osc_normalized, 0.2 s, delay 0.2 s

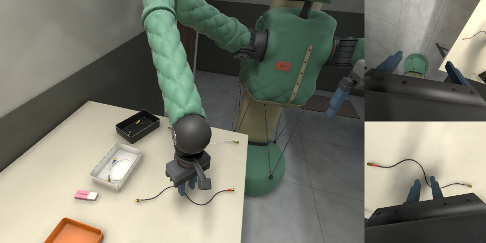R 834 -409 838, 0 0 -100, 70 -71 0, 26. L 736 -36 1085, 0 0 -100, 0 -100 0, 110. Camera 1179 -382 1354, -77 -11 -62, -17 98 4

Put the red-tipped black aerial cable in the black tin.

[-0.006, -0.004, -0.041, 0.000, 0.000, 0.000, 0.53, 0.000, 0.000, 0.000, 0.000, 0.000, 0.000, -1.00]
